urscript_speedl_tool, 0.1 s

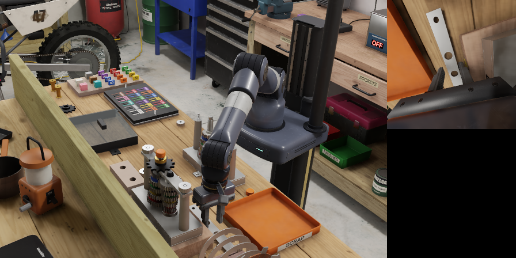R 81 924 1120, 0 100 0, -86 0 -51, 37. Base. Camera 959, 1 49 87, 100 -3 0

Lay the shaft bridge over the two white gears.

speedl(in_tool([-0.002, 0.002, 0.069, 0.00, 0.00, 0.00]), a=5)
rq_move(169)
set_base([0.000, 0.000, 0.00])
